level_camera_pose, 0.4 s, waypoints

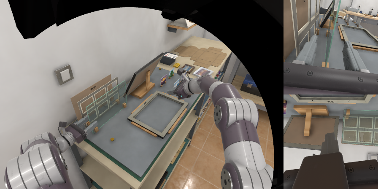R 153 531 698, -54 63 56, -56 23 -79, 0. L -265 651 598, 58 0 82, 82 0 -58, 56. Base. Camera 758, 0 62 79, 100 0 0
R538633424446563556444523421000 L434663400558500582582500442056 B500500500

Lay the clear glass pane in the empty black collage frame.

L434663400558499582582500442007
